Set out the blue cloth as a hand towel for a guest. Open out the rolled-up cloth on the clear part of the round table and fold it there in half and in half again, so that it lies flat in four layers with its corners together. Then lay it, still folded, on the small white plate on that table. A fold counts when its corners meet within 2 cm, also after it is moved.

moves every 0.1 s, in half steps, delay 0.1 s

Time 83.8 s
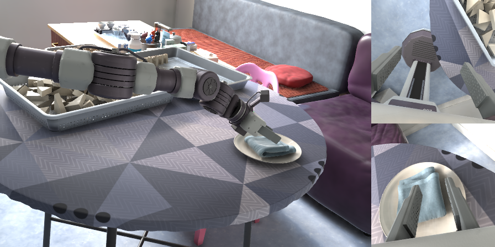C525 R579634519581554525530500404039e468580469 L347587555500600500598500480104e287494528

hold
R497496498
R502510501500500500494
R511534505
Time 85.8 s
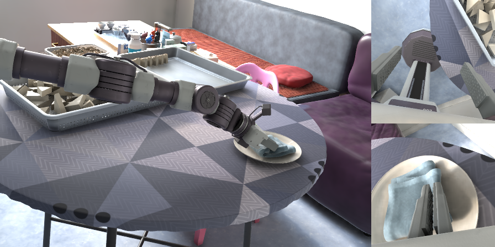C525 R583644521581553525529501404004e466589484 L347587555500600500598500480104e287494528

hold
R494496498
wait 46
R495492497502500494500
R495484497503500483500
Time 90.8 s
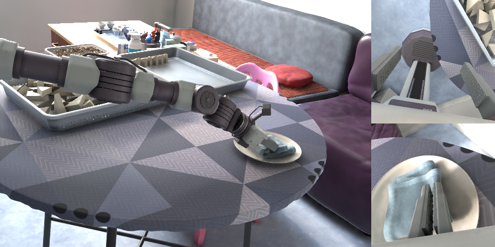C525 R583644522581553525529500404004e467589482 L347587555500600500598500480104e287494528

R495478497506500475500
R494476498508500472500
R497480501508498476500
R505486503507494485500
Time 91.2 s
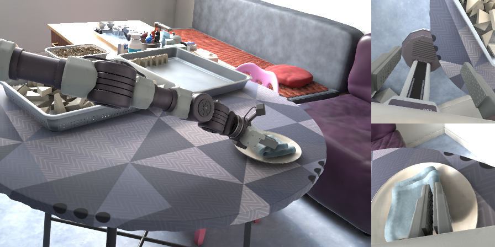C525 R582641521589538527529500404004e468588473 L347587555500600500598500480104e287494528

R508492505504490493500
R510494506502490497500
R508496505499492497500
R506496506500494500500
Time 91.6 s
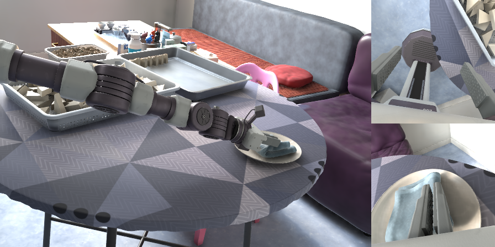C525 R585640523589533533535500406004e467592477 L347587555500600500598500480104e287494528

R502496504500496500500
hold
R494496498
hold
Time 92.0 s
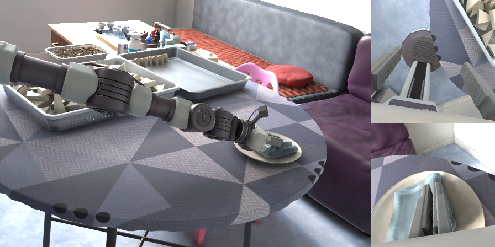C525 R586640524588533535537500407004e466594480 L347587555500600500598500480104e287494528

hold
hold
hold
hold
R494494498
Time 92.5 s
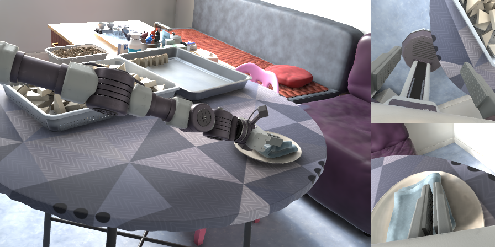C525 R586640524588533535537500407004e466594480 L347587555500600500598500480104e287494528

hold
hold
hold
R497496501502496497500
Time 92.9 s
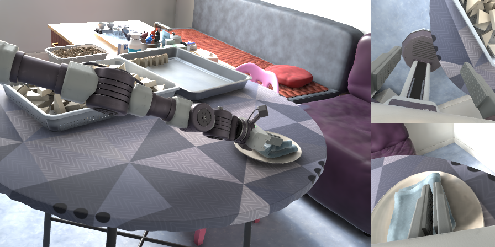C525 R586639524588533535537500407004e466594479 L347587555500600500598500480104e287494528

R500498504
R498502503500498500500
R493504500498500503512
R493502493498500503500
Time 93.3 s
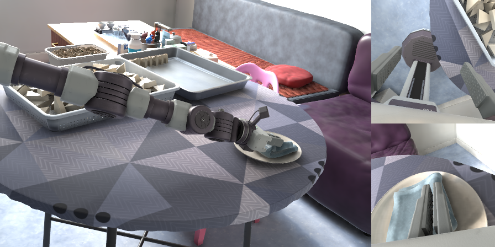C525 R587641525587533536539500408004e464598485 L347587555500600500598500480104e287494528

R493498489499500502525
R492496486
R491494485
hold
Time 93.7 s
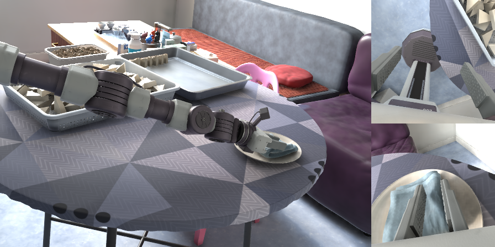C525 R586641522587534536538500408029e465596480 L347587555500600500598500480104e287494528

R493494496
hold
hold
hold
